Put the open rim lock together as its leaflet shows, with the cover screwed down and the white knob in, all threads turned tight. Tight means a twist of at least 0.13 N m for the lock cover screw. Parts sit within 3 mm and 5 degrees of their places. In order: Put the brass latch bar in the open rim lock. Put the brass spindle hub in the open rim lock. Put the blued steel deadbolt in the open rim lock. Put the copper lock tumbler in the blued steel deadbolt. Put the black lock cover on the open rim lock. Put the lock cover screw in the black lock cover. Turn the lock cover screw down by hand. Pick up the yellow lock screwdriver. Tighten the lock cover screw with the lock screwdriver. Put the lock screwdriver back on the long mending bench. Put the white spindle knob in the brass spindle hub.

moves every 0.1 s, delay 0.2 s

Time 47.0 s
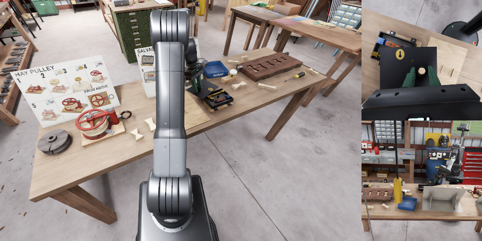C547 R526633436526594477433500425031e491535368

R537521510500516499500
R525527506500511499500
R514525502501506499500
R506517500501502499500
R501507499
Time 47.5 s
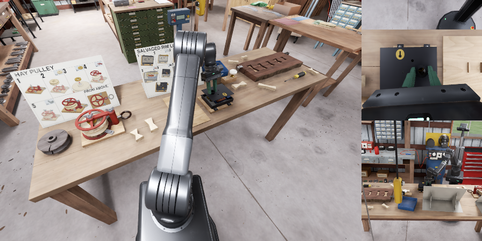C547 R546644442517594469414499449031e505551380

hold
R499498499500500499500
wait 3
R498497499
R497497499
hold
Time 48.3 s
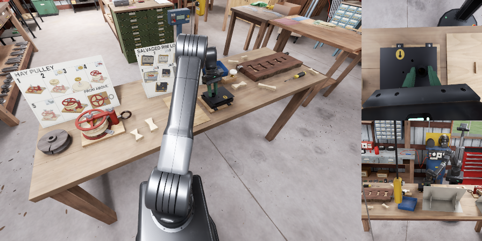C547 R547648442517594469414499449031e506554382

hold
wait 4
R499501498501500498500
R499505498
R499506499
R500506499
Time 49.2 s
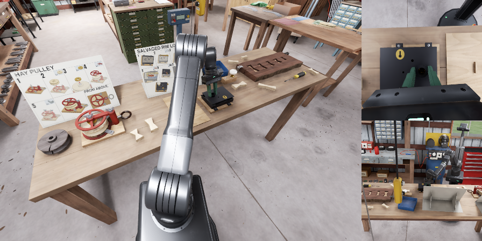C547 R547648442518594470414500449031e506554381

hold
R499499499
hold
R499498499
R499499499500500500512
hold
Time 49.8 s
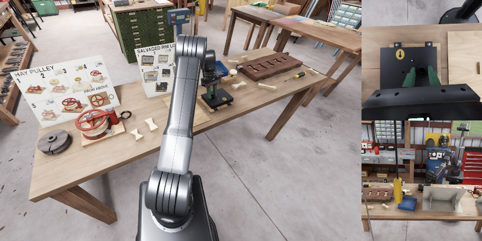C547 R547651442518594470414500449031e506555382

hold
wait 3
R500498499
R500491499500497501500
R499483499500492503500
R499484499500482506500
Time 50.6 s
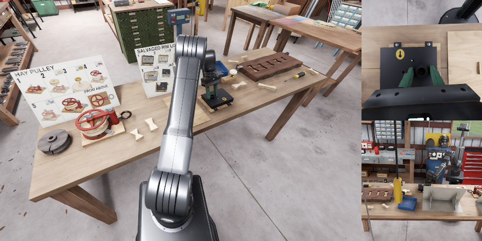C547 R547651442518594470414500449043e506555382

R499490500500472508500
R499493501501466509500
R499493501501464509500
R499493501500464508500
R499493501500464507500
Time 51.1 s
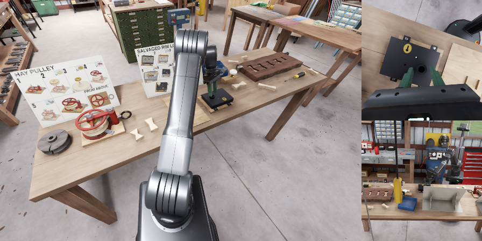C547 R547645442518596477441492420043e506549378

R499493501501464506500
R499493500501464505500
R499493500501464504500
R499493501501464503500
R499492501501464502500
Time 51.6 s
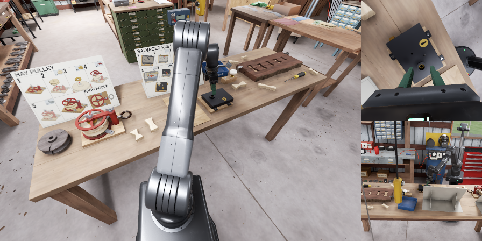C547 R546642443517598490506489401043e505542373

R499492501501464502500
R500492501501463501500
R500493500501463499500
R499493500501464498500
R499493500501464498500
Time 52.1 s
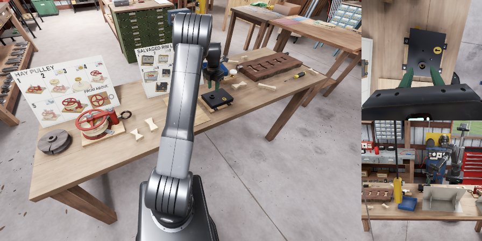C547 R546638444515599503568492427043e505537368

R499492501502464497500
R499492501502464496500
R499492501502463494500
R499492501502464493500
R499493501502464493500
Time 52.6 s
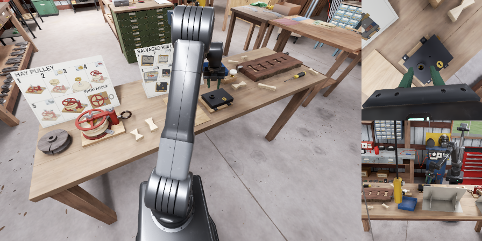C547 R546635445514598515598488487043e505532363

R499493500501464492500
R499492500502466492500
R499493500502469492500
R500494500502476493500
R500496500501484495500
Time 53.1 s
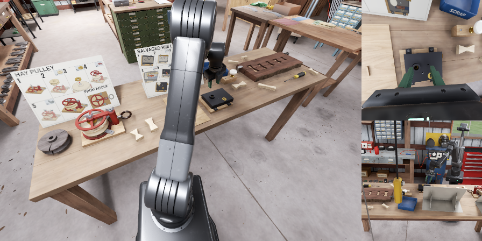C547 R546631446512595528583475550043e505528358

hold
R499499499500498499500
hold
hold
hold
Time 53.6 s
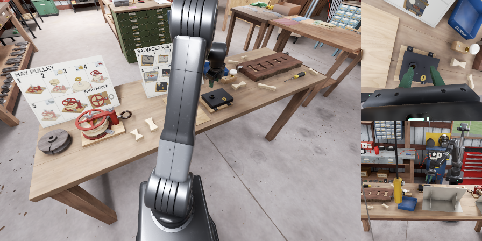C547 R546630447512594532565468569043e505527356

B501497500
B502492500
B504487500
B506482500
B508476500
B510471500
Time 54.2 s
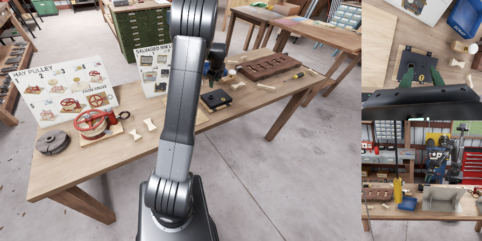C547 R546630447512594532565468569043e505527356

B511466500
B512461500
B514456500
B515452500
B516449500
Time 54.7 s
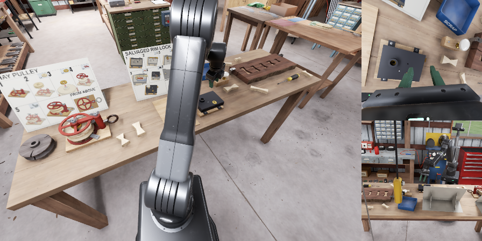C547 R546630447512594532565468569043e505527356

B518446500
B519442500
B520438500
B520436499
B521434499
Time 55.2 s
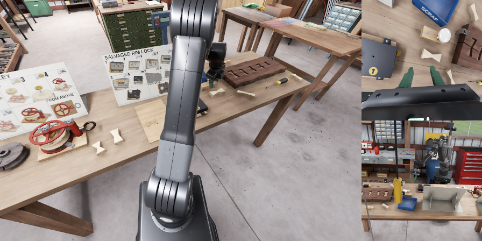C547 R546630447512594532565468569043e505527356

B522433500
B522431500
B522430500
B523430500
B523430500
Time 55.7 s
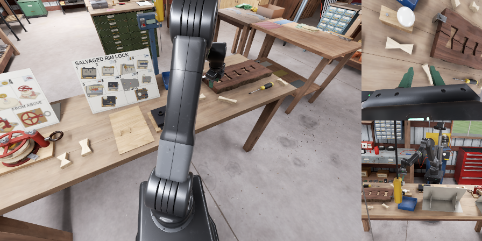C547 R546630447512594532565468569043e505527356

B523430500
B522430500
B522432500
B521434500
B520436500
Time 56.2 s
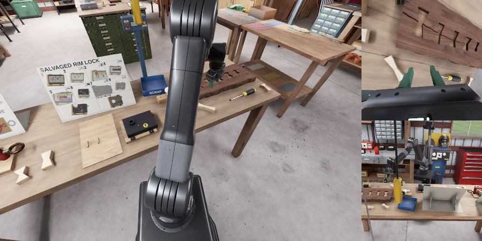C547 R546630447512594532565468569043e505527356

B520438500
B519441499
B518444499
B517448500
B515452500
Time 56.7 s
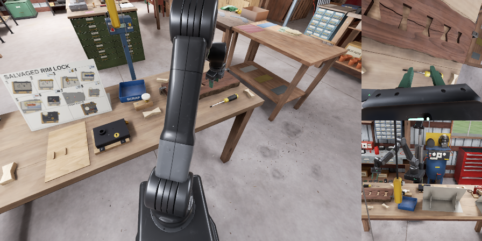C547 R546630446512594532565468569043e505527356

B514456500
B513461500
B511465500
B509470500
B508475500
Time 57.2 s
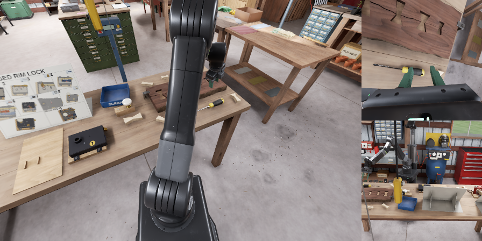C547 R546630446512594532565468569043e504526356

B507481500
B505486500
B503491500
hold
hold
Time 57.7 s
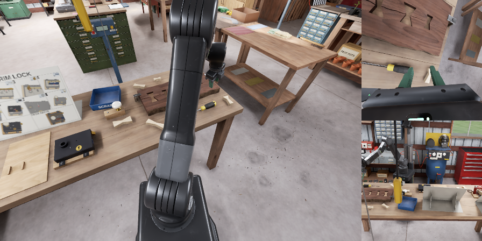C547 R546630446512594532565468569043e505526356

hold
R490499497500498500476
R479498495499496500500
R465497492499494500500
R454496489499492500500
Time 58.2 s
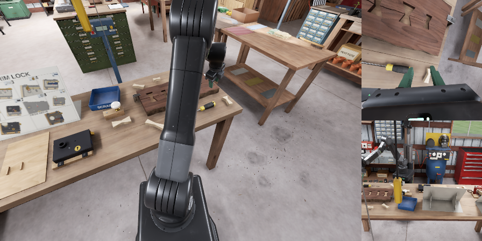C547 R545630446512594532564468570043e504526356

R447496488499490500500
R444496487499490500500
R442497487499489500500
R442497487499489501500
R443497487499489501500
